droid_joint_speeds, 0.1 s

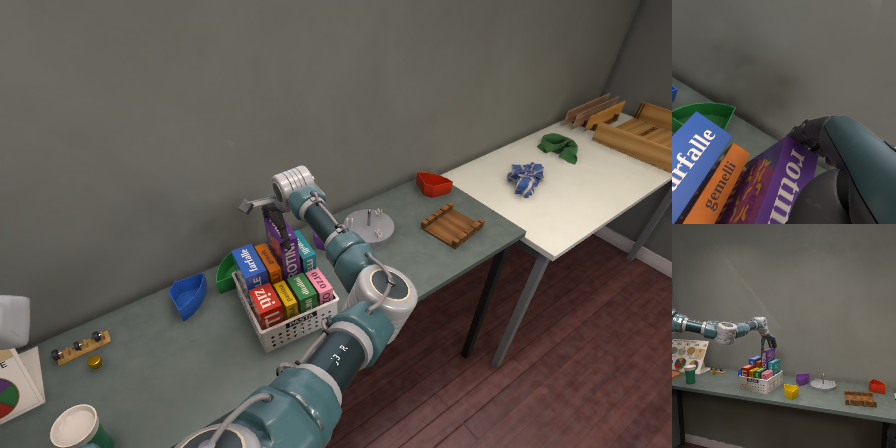R joints 68 47 -61 69 69 -59 3, 703 -297 246, 0 -1 -100, 97 23 0, 96, tips 15 -14 122, 21 107 123, 4 106 126, -13 106 122, -28 101 104. Torso joints 783. Base. Camera -78 -241 921, 74 -20 -65, -26 -96 -1

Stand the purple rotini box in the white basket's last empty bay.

[-0.04, -0.02, 0.00, -0.04, -0.01, 0.05, -0.02, 0.05, 0.000, 0.000, 0.000, 0.000, 0.000, 0.000, 0.000, 0.000, 0.000, 0.000, 0.000, 0.000, 0.000, 0.000, 0.000, 0.000, 0.000, 0.000, 0.00]
